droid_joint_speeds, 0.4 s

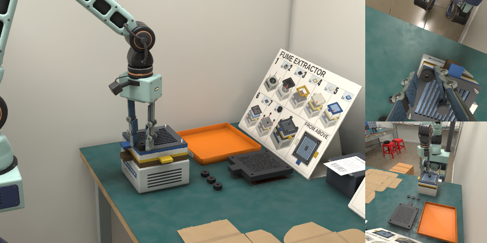R joints -13 13 -16 119 5 48 -42, 426 -6 155, 1 0 -100, -59 81 0, 35. Torso joints 325. Base. Camera -48 -1366 806, 37 85 -38, 92 -39 1

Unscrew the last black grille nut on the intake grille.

[-0.39, 0.04, -0.44, -0.01, 0.15, 0.02, 1.95, 0.74, 0.001, 0.000, 0.000, 0.000]
